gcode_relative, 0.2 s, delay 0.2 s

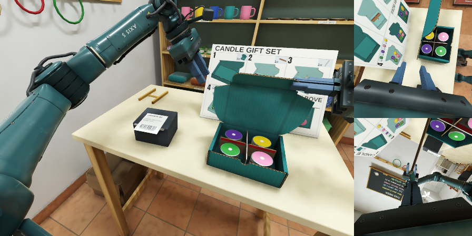R 567 -68 228, 5 100 -5, -80 1 -60, 2. L 587 169 212, 24 -49 -84, -97 -4 -25, 36. Base. Head 25 32. Camera 110 37 367, 77 35 -53, 42 -91 0

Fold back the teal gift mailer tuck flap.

T1 G91 G1 X-10.1 Y-0.5 Z-9.4 A0.2 B-17.8 C-0.3 S0.0
